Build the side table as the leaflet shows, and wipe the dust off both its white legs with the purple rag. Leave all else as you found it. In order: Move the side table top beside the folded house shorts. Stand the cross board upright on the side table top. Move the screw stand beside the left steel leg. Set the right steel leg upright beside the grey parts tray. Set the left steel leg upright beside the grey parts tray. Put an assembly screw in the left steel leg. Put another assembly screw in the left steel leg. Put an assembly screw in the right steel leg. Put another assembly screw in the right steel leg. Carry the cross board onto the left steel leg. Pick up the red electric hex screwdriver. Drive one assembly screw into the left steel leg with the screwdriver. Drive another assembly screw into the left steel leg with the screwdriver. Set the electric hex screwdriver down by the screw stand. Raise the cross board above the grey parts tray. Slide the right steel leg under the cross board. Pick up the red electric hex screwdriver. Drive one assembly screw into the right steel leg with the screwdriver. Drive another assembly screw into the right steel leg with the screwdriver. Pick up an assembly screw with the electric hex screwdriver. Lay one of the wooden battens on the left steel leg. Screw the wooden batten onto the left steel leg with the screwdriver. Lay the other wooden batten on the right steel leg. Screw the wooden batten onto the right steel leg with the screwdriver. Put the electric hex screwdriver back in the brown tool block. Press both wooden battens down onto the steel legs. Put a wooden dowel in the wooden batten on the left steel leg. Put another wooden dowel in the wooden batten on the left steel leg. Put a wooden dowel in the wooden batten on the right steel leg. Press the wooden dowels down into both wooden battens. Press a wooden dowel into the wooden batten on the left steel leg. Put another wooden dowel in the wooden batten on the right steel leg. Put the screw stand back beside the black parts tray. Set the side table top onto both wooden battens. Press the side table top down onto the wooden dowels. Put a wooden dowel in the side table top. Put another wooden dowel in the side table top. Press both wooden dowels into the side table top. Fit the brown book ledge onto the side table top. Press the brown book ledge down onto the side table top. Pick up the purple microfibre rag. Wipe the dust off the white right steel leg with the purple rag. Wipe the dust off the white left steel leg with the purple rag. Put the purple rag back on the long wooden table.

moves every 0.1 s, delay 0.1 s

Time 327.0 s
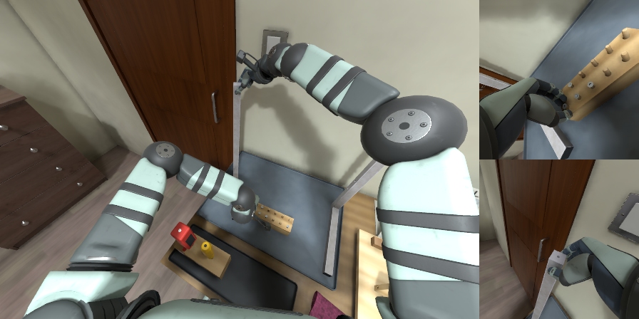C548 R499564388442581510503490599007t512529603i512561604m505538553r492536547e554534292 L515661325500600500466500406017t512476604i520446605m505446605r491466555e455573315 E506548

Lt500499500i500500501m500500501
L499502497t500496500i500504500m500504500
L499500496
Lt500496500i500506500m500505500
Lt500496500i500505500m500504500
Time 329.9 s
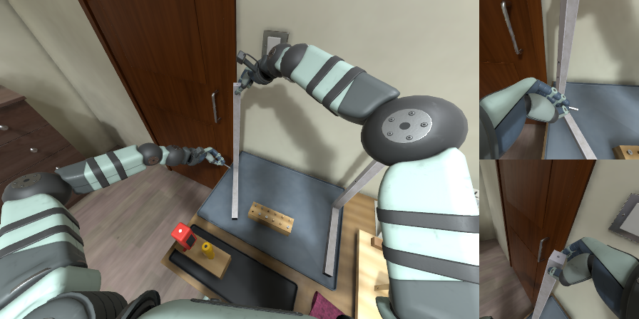C548 R499564388442581510503490599007t513529603i512561604m505538553r492536547e555533291 L479626365580559487494486401000t513467604i520458605m505457604r491464547e396577292 E506548

L483485539493492475500
L493485540494491475500
L499486538495491477500
L501488533495492479500
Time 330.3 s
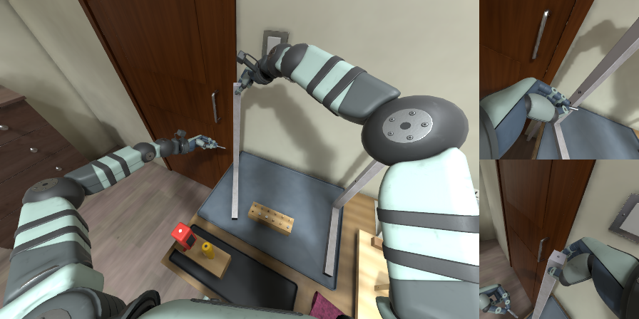C548 R499564388442581510503490599007t513529603i512561604m505538553r492536547e555533291 L474619383597525494500477403000t513467604i520458605m505457604r491464547e401584296 E506548

L502492523497495486500
L502496512498497492500
L501497504
L501498499500499499500
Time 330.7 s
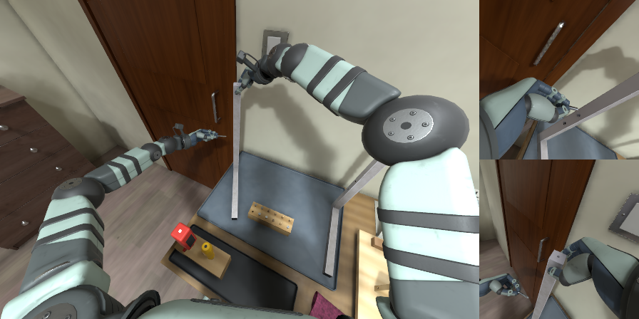C548 R499564388442581510503490599007t513529603i512561604m505538553r492536547e555533291 L474617390599510499501473404000t513467603i520458605m505457604r491464547e405588299 E506548

L501499499
L501500499
hold
hold
hold
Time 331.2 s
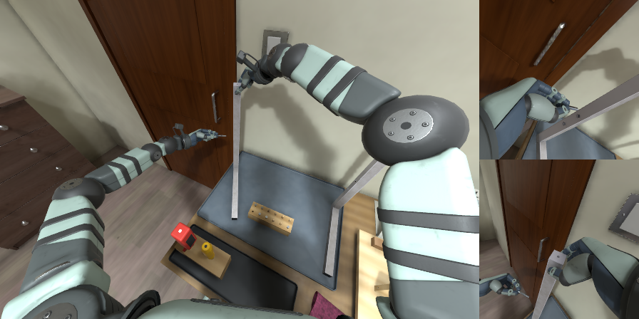C548 R499564388442581510503490599007t513529603i512561604m505538553r492536547e555533291 L475616390600510499502474404000t513467603i520458605m505457604r491464547e405588299 E506548

L501502499
L502505499500501500500
L504513500500503498500
L505521501500504497500
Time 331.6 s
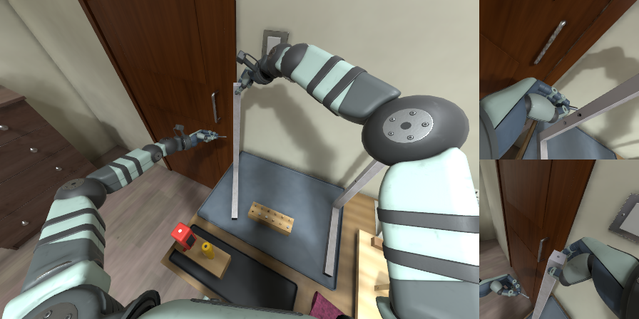C548 R499564388442581510503490599007t513529603i512561604m505538553r492536547e555533291 L475619390600509497500474404000t513467603i520458605m505458604r491464547e407590300 E506548

L506527501500504497500
L506528501500504496500
L506528500500504496500
L506526500500504497500
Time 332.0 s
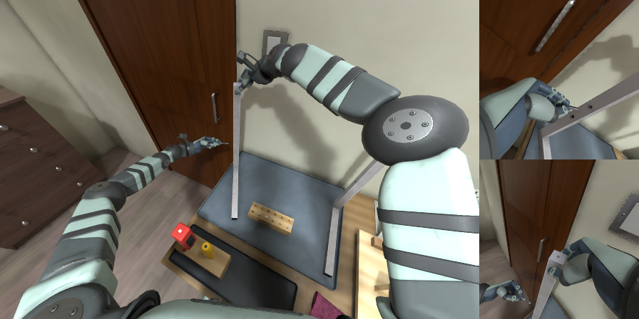C548 R499564388442581510503490599007t513529603i512561604m505538553r492536547e555533291 L477632390600503491492473404000t513467603i520458605m505458604r491464547e416599303 E506548

L507519500500503498500
L508511499500502498500
L506505499
L504501499
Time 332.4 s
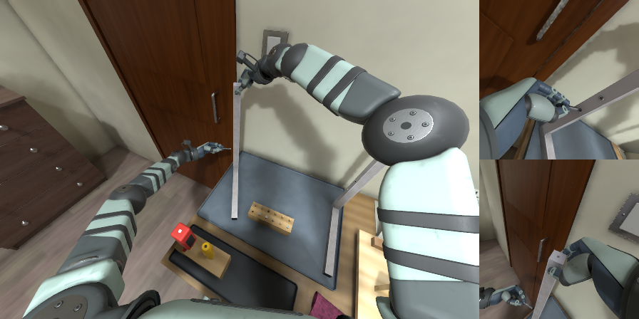C548 R499564388442581510503490599007t513529603i512561604m505538553r492536547e555533291 L480638391599500487488474404000t513467603i520458605m505458604r491464547e424604304 E506548

hold
hold
hold
hold
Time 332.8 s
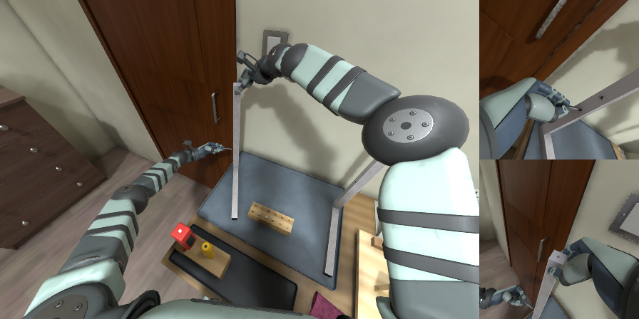C548 R499564388442581510503490599007t513529603i512561604m505538553r492536547e555533291 L480638391599500488488474404000t513467603i520458605m505458604r491464547e424604304 E506548

hold
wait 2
L501498498
L502498497500499500500
L503499496500498500500
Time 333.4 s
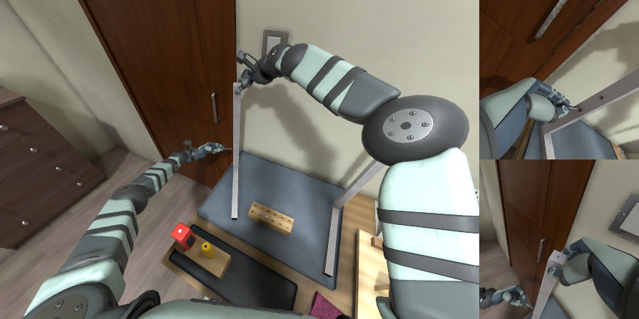C548 R499564388442581510503490599007t513529603i512561604m505538553r492536547e555533291 L480638391599500488488474404000t513467603i520458605m505458604r491464547e424604304 E506548

L504499495500497500500
L505498496
L506498497501499500500
L508498498501499500500
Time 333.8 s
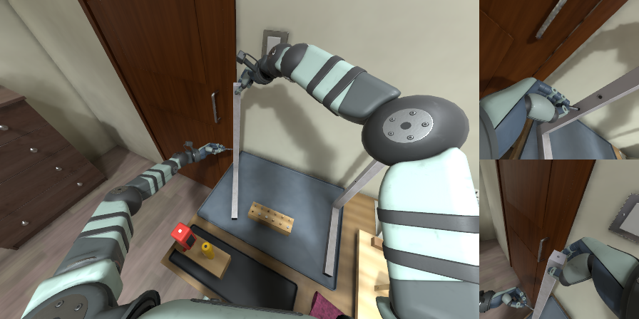C548 R499564388442581510503490599007t513529603i512561604m505538553r492536547e555533291 L481637390600500491491474404000t513467603i520458605m505458604r491464547e420604303 E506548

L509499499
Rt502533481 L511500499
L512500499
L511499498
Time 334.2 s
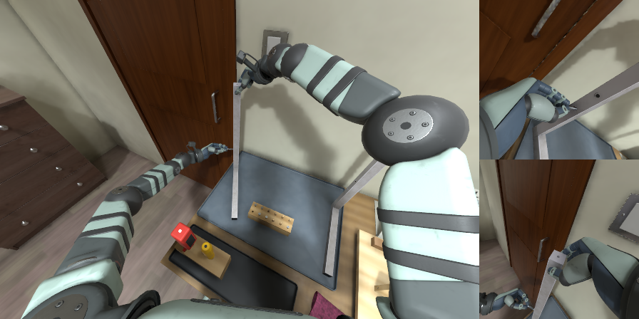C548 R499564388442581510503490599007t512529603i512561604m505538553r492536547e555533291 L485637390600500492492474404000t513467603i520458605m505458604r491464547e421604303 E506548

L510499498
L507499499
L505499499
hold
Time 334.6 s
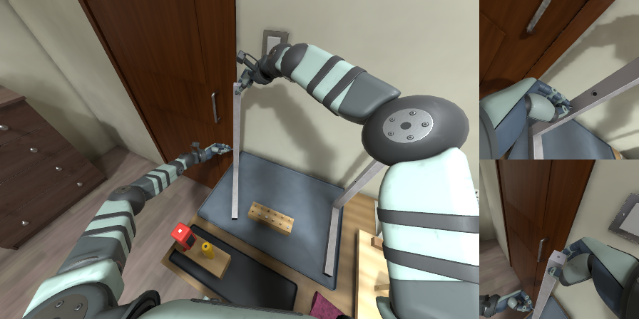C548 R499564388442581510504490599007t512529603i512561604m505538553r492536547e555533291 L488637390600500492492474404000t513467603i520458605m505459603r491464547e422604304 E506548

hold
hold
hold
hold
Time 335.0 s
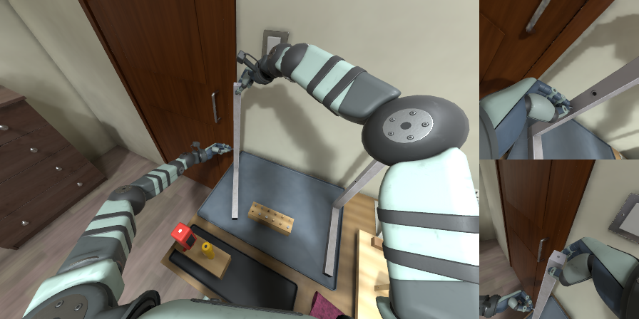C548 R499564388442581510504490599007t512529603i512561604m505538553r492536547e555533291 L489637390600500492492474404000t513467603i520458605m505459603r491464547e422604304 E506548

hold
hold
hold
hold
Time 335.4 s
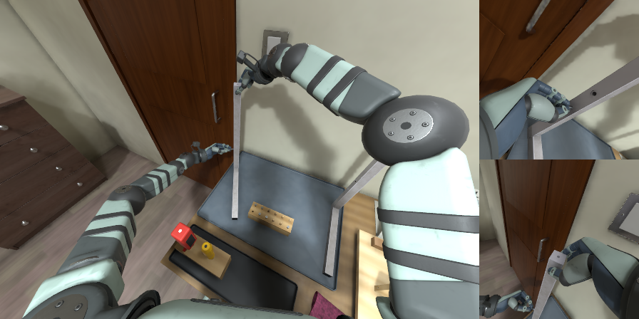C548 R499564388442581510504490599007t512529603i512561604m505538553r492536547e555533291 L489637390600500492492474404000t513467603i520458605m505459603r491464547e422604304 E506548

hold
hold
hold
hold
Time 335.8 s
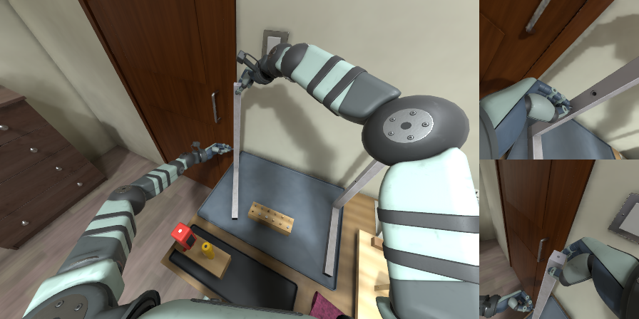C548 R499564388442581510504490599007t512529603i512561604m505538553r492536547e555533291 L489637390600500492492474404000t513467603i520458605m505459603r491464547e422604304 E506548

Li499503499
Lt500497499i500501499m500499500r500500501
Lt500503500i500495500m501493501r500501504
Lt500508501i501488501m501488502r500500506
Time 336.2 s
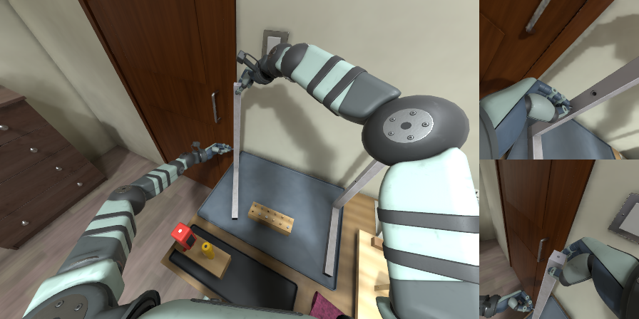C548 R499564388442581510504490599007t512529603i512561604m505538553r492536547e555533291 L489637390600500492492474404000t513467603i520458605m505458603r491464548e422604304 E506548

Lt500509501i501488501m501488502r500502507
L501500499i500491500m500492501
hold
Li499499500m500499500
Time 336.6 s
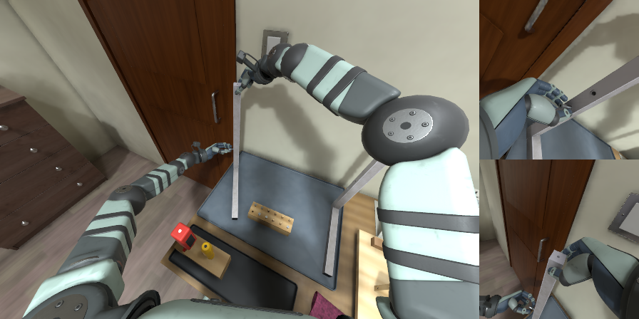C548 R499564388442581510503490599007t512529603i512561604m505538553r492536547e555533291 L489638390600500492492474404017t513475604i520446605m505446605r492466555e423605304 E506548

hold
hold
hold
hold
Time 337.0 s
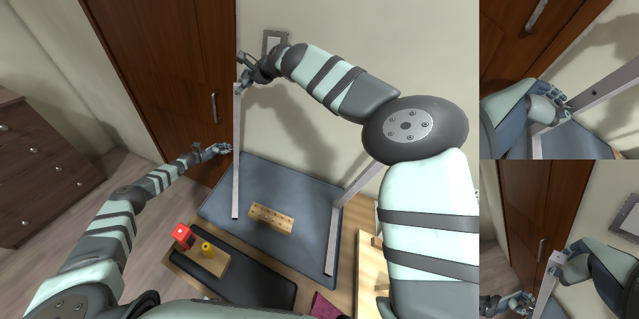C548 R499564388442581510503490599007t512529603i512561604m505538553r492536547e555533291 L489638390600500492492474404018t513476604i520445605m505445605r492466555e423605304 E506548

hold
L494498499
L485498499
L479498499
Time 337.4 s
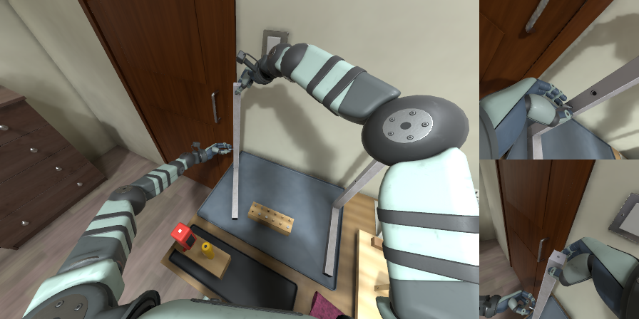C548 R499564388442581510503490599007t512529603i512561604m505538553r492536547e555533291 L487637390600500492492474404018t513476604i520445605m505445605r492466555e421604303 E506548

L478499498
L484499498
hold
hold
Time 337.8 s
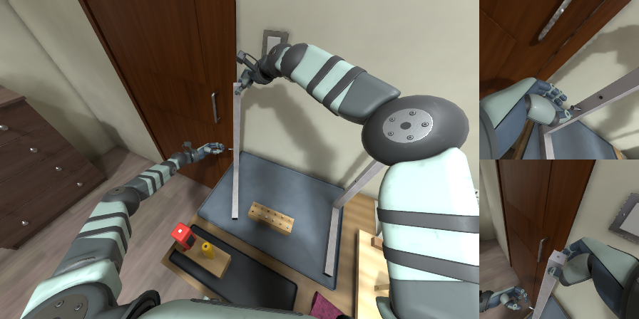C548 R499564388442581510503490599007t512529603i512561604m505538553r492536547e555533291 L479637390600500492492474404018t513476604i520445605m505445605r492466555e419604302 E506548

hold
hold
hold
hold
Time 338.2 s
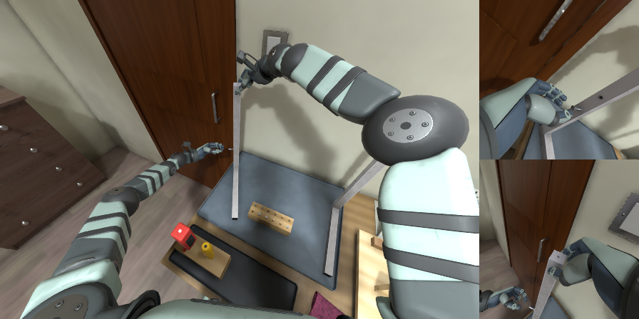C548 R499564388442581510503490599007t512529603i512561604m505538553r492536547e555533291 L479637390600500492492474404018t513476604i520445605m505445605r492466555e419604302 E506548

hold
L501499499
hold
hold
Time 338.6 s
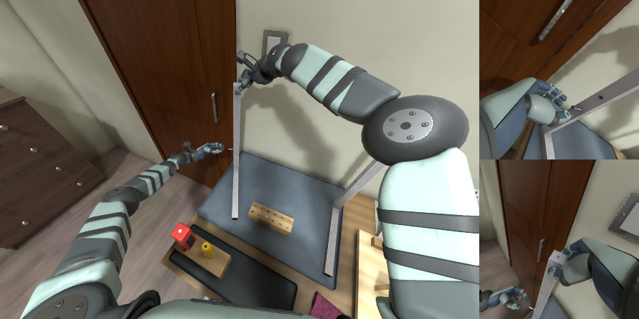C548 R499564388442581510503490599007t512529603i512561604m505538553r492536547e555533291 L479637390600500492492474404018t513476604i520445605m505445605r492466555e419604302 E506548

hold
hold
hold
hold
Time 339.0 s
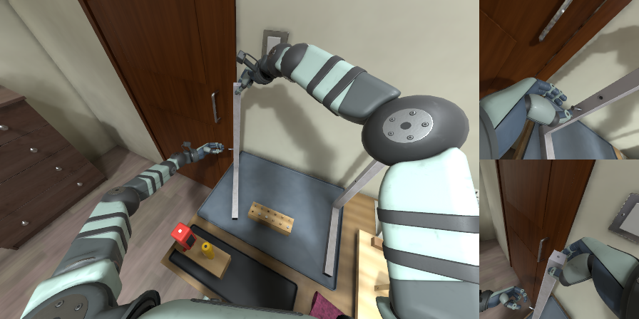C548 R499564388442581510503490599007t512529603i512561604m505538553r492536547e555533291 L479637390600500492492474404018t513476604i520445605m505445605r492466555e419604302 E506548

hold
hold
hold
hold
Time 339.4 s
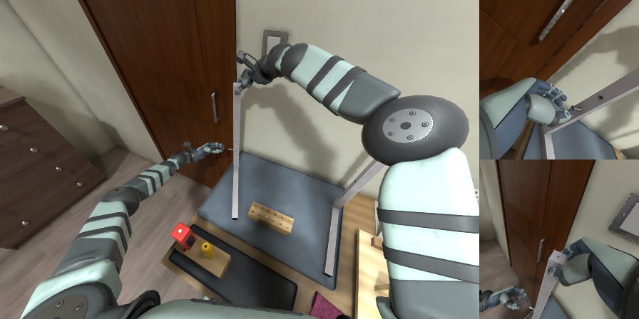C548 R499564388442581510503490599007t512529603i512561604m505538553r492536547e555533291 L479637390600500492492474404018t513476604i520445605m505445605r492466555e419604302 E506548

hold
L500500496500500502500
L499501492502500506500
L498502484505501513500e477487492
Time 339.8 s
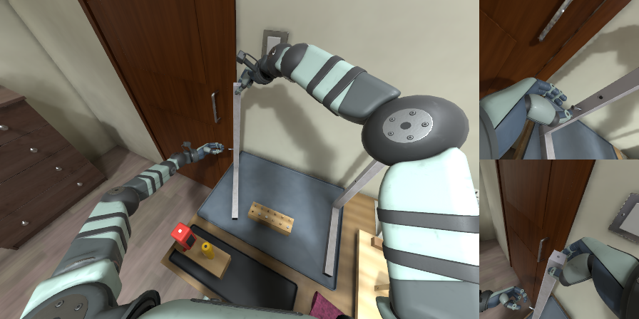C548 R499564388442581510503490599007t512529603i512561604m505538553r492536547e555533291 L479638389600502492492474404018t513476604i520445605m505445605r492466555e416602302 E506548

L497504474507501520500
L500504467508502524500
L508504463509503527500
L522502459509505527500
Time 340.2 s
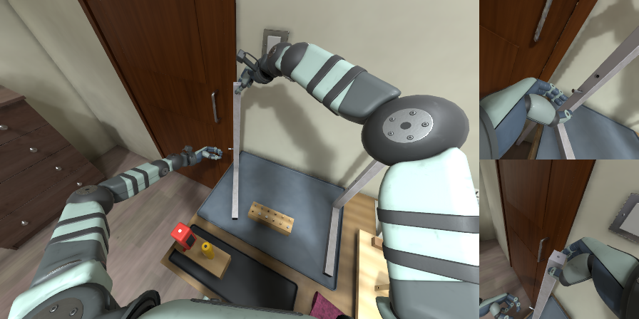C548 R499564388442581510503490599007t512529603i512561604m505538553r492536547e555533291 L478640377594533491497484401018t513476604i520445605m505445605r492466555e403591296 E506548

L534500455509507527500
L541498454509508527500
L542498455509508527500e515481514
L540499459508509527500
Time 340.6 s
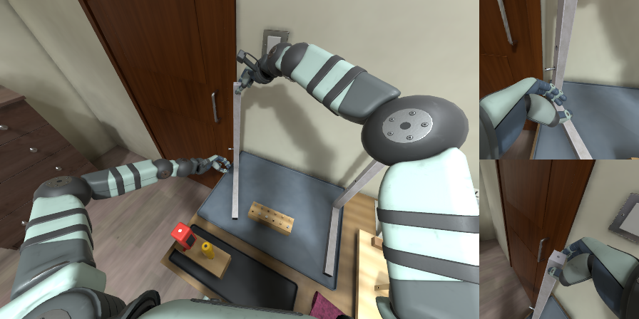C548 R499564388442581510503490599007t512529603i512561604m505538553r492536547e555533291 L492641358572569490491496401018t513476604i520445605m505445605r492466555e403580299 E506548

L537499464507509527500
L536500467507509527500
L535501467507509527500
L534502468507509527500e573476522
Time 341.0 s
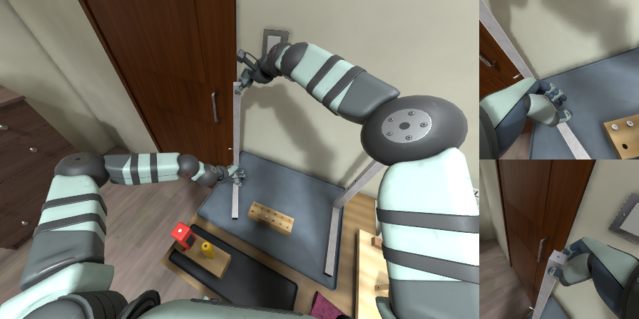C548 R499564388442581510503490599007t512529603i512561604m505538553r492536547e555533291 L505642345542590492479500402018t513476604i520445605m505445605r492466555e417572307 E506548

L531504470506508525500
L525510476505506520500
L516517484504504514500
L508524492502502508500
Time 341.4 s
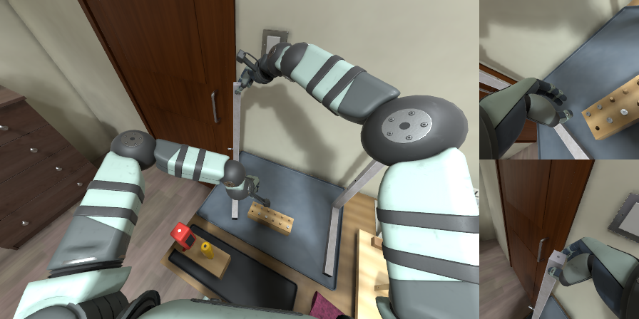C548 R499564388442581510503490599007t512529603i512561604m505538553r492536547e554533291 L517645332504600499466500406018t513476604i520445605m505445605r492466555e451564314 E506548

L502527497
L499520499
L499510499
L500504498
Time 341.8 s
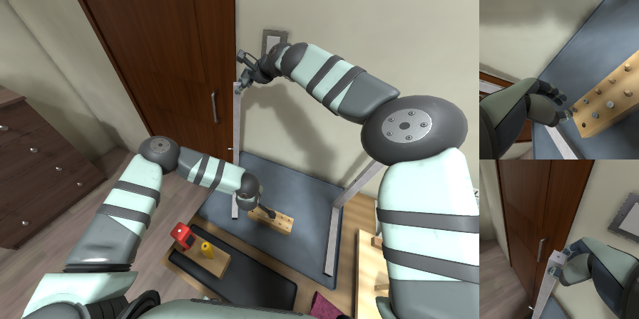C548 R499564388442581510503490599007t512529603i512561604m505538553r492536547e554533291 L518654331500600500466499406018t513476604i520445605m505445605r492466555e455569314 E506548

hold
hold
L500499500
hold
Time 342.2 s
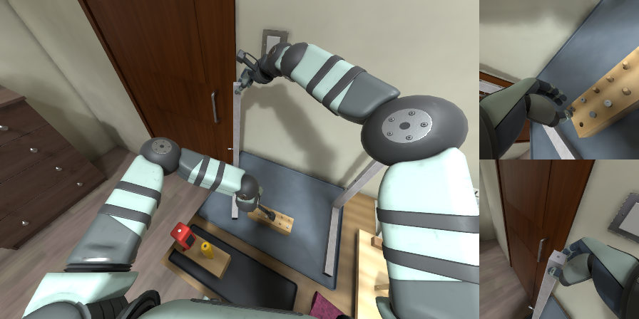C548 R499564388442581510503490599007t512529603i512561604m505538553r492536547e554533291 L518656330500600500465500406018t513476604i520445605m505445605r492466555e455569314 E506548

hold
hold
hold
hold
